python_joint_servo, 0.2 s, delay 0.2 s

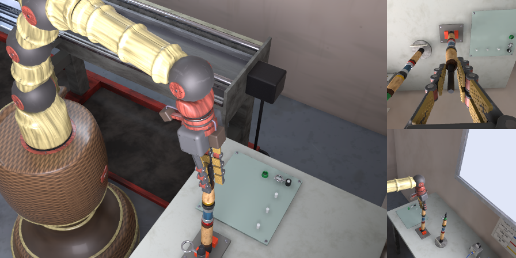R joints 29 17 10 65 1 77 -9, 626 -319 326, 16 -7 -98, 34 94 -1, 22. Torso joints 20. Camera 707 -913 1166, -13 65 -75, 98 20 0
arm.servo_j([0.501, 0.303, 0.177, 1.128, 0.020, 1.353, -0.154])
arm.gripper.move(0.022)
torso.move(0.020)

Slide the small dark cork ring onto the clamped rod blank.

arm.servo_j([0.502, 0.304, 0.179, 1.130, 0.020, 1.348, -0.155])
arm.gripper.move(0.035)
